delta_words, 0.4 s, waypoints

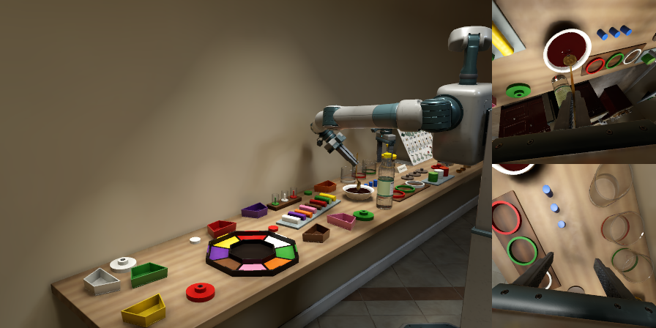R 771 642 2425, 0 100 0, -25 0 97, 94. L 539 571 2151, 68 68 -28, 58 -26 77, 6. Base. Camera 764, 0 26 97, 100 1 0

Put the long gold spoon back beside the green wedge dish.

R right 0 tipaway 0 L left 1 up 13 tipaway 0 close 6 B500500500
